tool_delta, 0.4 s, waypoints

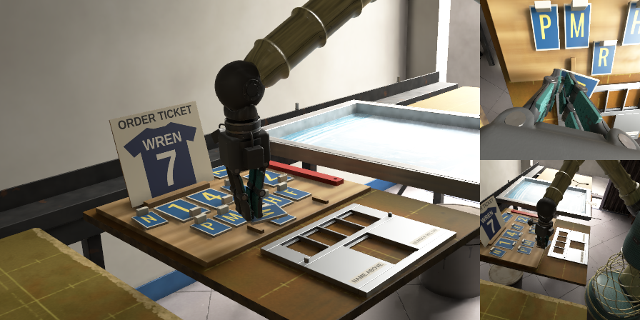R -5 391 967, 2 100 7, 92 -4 39, 9. Base. Camera 471, -2 30 96, 100 5 0

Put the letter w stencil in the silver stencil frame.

R480537500493498576491 B500500500
